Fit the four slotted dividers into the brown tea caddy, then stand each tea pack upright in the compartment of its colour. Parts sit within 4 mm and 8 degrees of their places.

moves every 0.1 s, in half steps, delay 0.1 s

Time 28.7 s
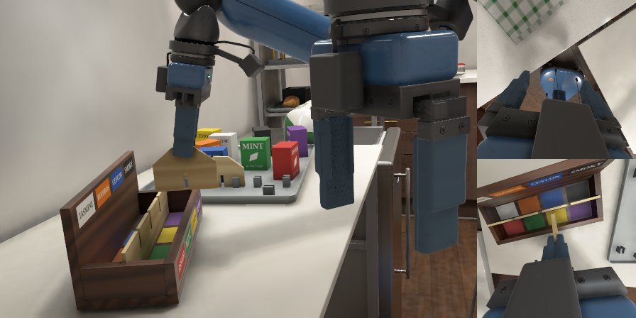C513 R476537419480598501507500600004e559503452 L524533333500600500458500591094e597499356

R450496411498492500500
R454500419500494500500
R465512441500496500500
R479520464
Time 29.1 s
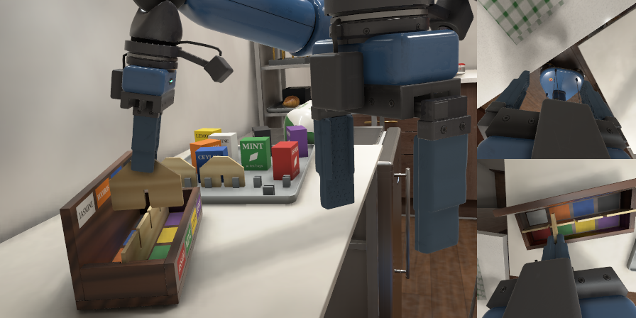C513 R466536401480598501503500600004e547493440 L524533333500600500458500591094e597499356

R490514486499498502500
hold
R501500504
hold
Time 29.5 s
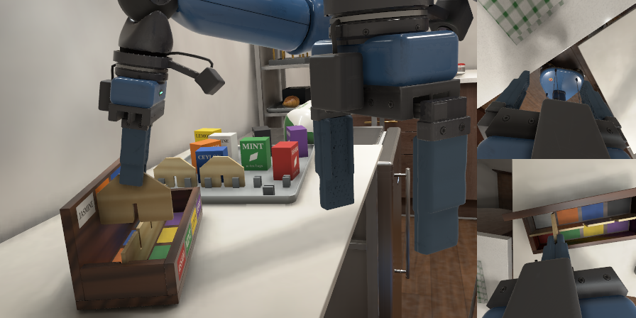C513 R463539396479598500502500600004e544490437 L524533333500600500458500591094e597499356

hold
R498506500
R498512500
R498514500
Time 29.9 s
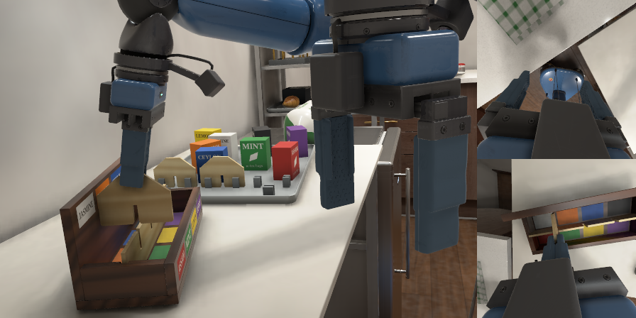C513 R463540397479598500502500600004e544490437 L524533332500600500458500591094e597499356

R500516500
R500522500
R502528500502500500500
R502532500
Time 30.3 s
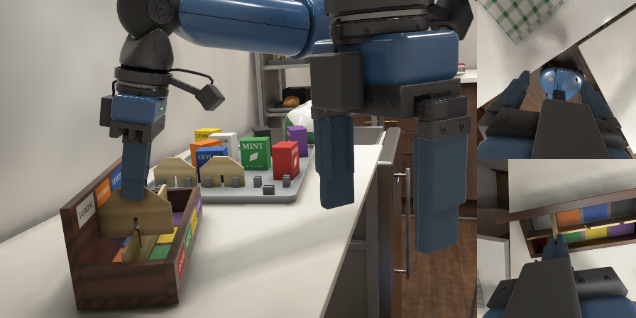C513 R463545397479598500502500600004e544490437 L524533333500600500458500591094e597499356

R502534500
R502532500
R502526501
R502520501
